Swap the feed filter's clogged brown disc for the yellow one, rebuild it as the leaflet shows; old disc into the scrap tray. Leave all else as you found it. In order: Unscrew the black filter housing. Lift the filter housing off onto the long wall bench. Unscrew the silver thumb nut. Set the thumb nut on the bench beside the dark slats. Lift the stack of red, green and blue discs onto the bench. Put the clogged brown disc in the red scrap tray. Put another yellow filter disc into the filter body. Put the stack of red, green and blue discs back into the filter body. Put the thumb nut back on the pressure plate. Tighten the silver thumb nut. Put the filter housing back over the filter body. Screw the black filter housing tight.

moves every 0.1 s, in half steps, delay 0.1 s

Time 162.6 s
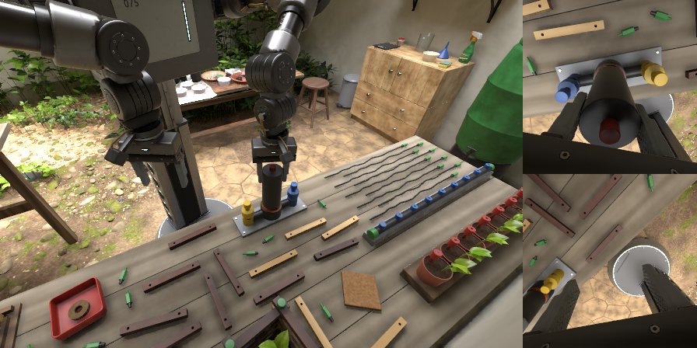C542 R444599351500600500400500505080e402504315 L509618374500600501400500503057e526511421

L500500500498620500500e500500500
L500500500498620501500e503498503
L500500500500618502500e503500503
L500500500500620502500e503500503
L500500500500620502500e500500500
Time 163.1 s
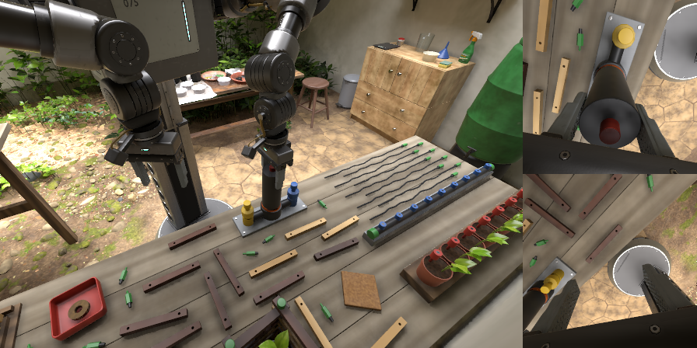C542 R444599351500600500400500505080e402504315 L509618374501600500458500591057e526511421

L500500500500610502500
L500500500500570502500
L500500500500526502500
hold
hold
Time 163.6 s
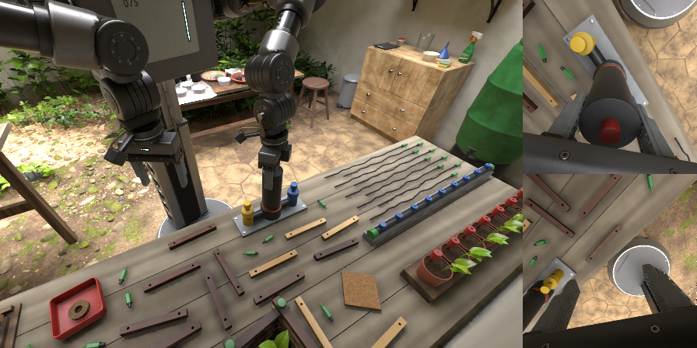C542 R444599351500600500400500505080e402504315 L509618374501600500532500595057e524510420

L500500500500500502514
L500500500500500502509
hold
hold
hold
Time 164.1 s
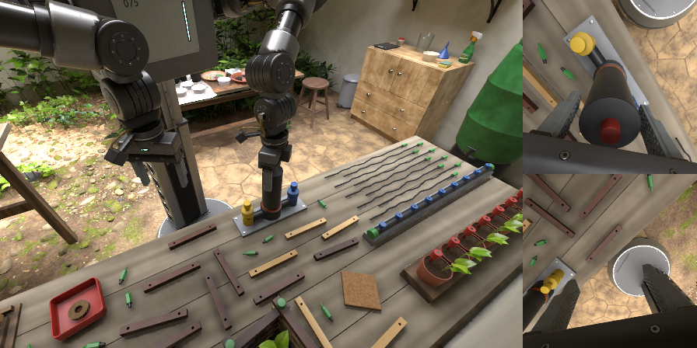C542 R444599351500600500400500505080e402504315 L509618374500600500533500595066e525510421

hold
L498500501500492500500
L498500501500450500500
L500500500500406500500
L502500500500384500500
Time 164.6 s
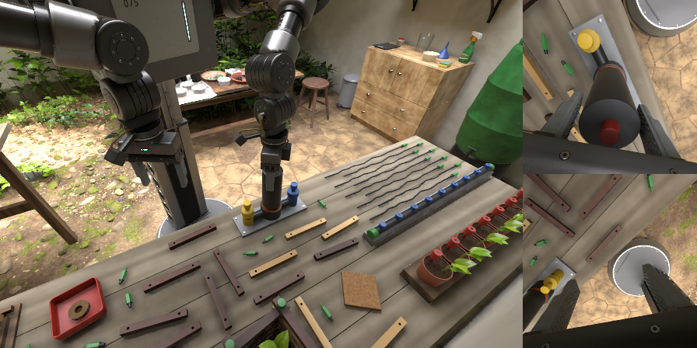C542 R444599351500600500400500505080e402504315 L508618374500600500508500600066e526511421

L502500500500382500500
L500500502500380500500
L500500500500380500500
L500500500500380500500
L498500500500380500500
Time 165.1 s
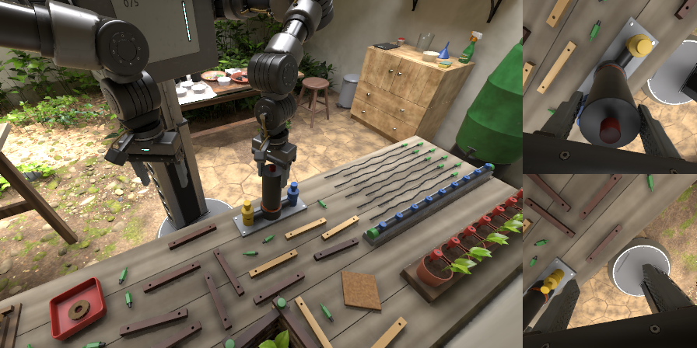C542 R444599351500600500400500505080e402504315 L508618374500600500414500551066e530519424

L500500500500382500500
L500500500500382500500e501510502
L500502502500380500500e500498498
L500500500500382500500e500498498
L498500500500382500500e499498498
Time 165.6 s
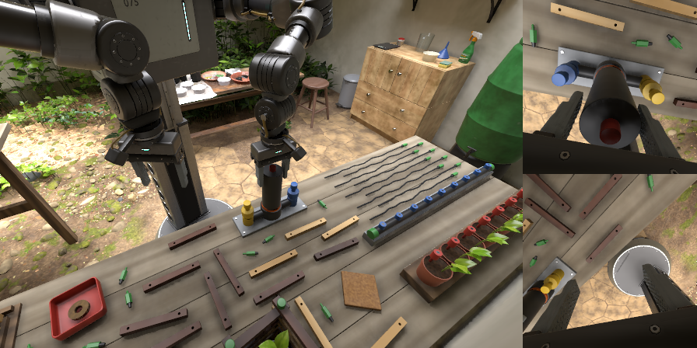C542 R444599351500600500400500505080e402504315 L509618374500600500416500445066e531524425

L500498500500380500500e500502500
L500500502500380500500e500500500
L500500500500380502500e502498500
Re500502500 L500500500500382502500e500500500
L500498500502382500500e499502498
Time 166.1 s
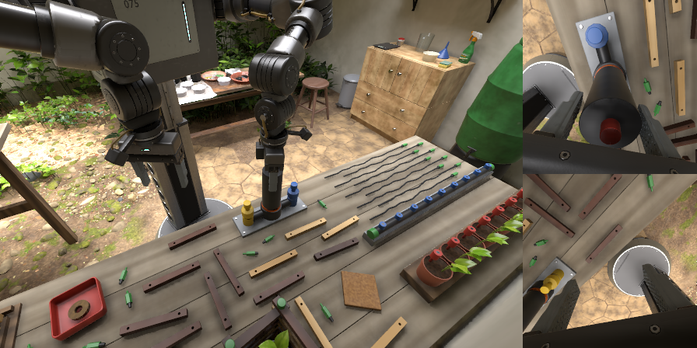C542 R444599351500600500400500505080e402504315 L508618374500600499512499401066e531524425

L500500502502380500500e498502500
L500500500500380500500e500496498
L500500500500382500500e500500500
L500500502500390500460e500500500
L500500502500430500460
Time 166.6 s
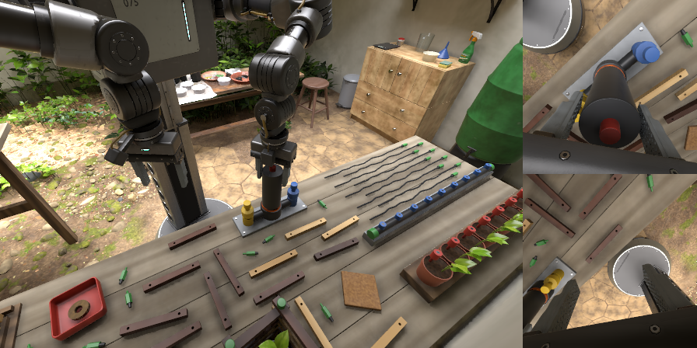C542 R444599351500600500400500505080e402504315 L508618374500600500594500466066e531524425

L500500500500474500460
L500500500500496500500
L498498500500500500490
L498498500500500500490
L500498500500508500490
L498500500500550500500
